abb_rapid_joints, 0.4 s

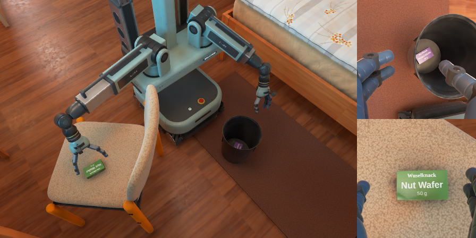R joints 78 92 130 30 -83 16, 287 -720 553, 52 -5 -85, -10 -100 -1, 126, tips 0 -73 145, 12 72 147, -12 73 147. L joints 16 71 13 24 -55 62, 540 223 390, 39 -24 -89, -6 -97 23, 60, tips 0 39 145, 12 -38 146, -12 -38 146. Torso joints 236. Camera 929 -646 1681, -43 30 -85, 62 78 -4
T_ROB_R: MoveAbsJ [78.4,91.7,130.0,30.2,-82.8,15.7], vmax, fine, tool0;
T_ROB_R: g_MoveTo 126.1;
T_ROB_R: Set_thumb [0.0,-73.0,145.4];
T_ROB_R: Set_index [11.5,72.4,147.0];
T_ROB_R: Set_middle [-11.5,72.5,147.0];
T_ROB_L: MoveAbsJ [15.8,71.3,13.1,24.3,-54.7,62.1], vmax, fine, tool0;
T_ROB_L: g_MoveTo 59.7;
T_ROB_L: Set_thumb [0.0,39.2,145.5];
T_ROB_L: Set_index [11.5,-37.6,146.4];
T_ROB_L: Set_middle [-11.5,-37.6,146.4];
Set_torso [236.1];

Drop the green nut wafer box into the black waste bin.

T_ROB_R: MoveAbsJ [79.2,89.3,133.8,30.5,-80.7,14.6], vmax, fine, tool0;
T_ROB_R: Set_thumb [0.0,-73.8,145.5];
T_ROB_R: Set_index [11.5,72.3,147.1];
T_ROB_L: g_MoveTo 60.3;
T_ROB_L: Set_thumb [0.0,39.8,145.5];
T_ROB_L: Set_index [11.5,-37.8,146.4];
T_ROB_L: Set_middle [-11.5,-37.8,146.4];
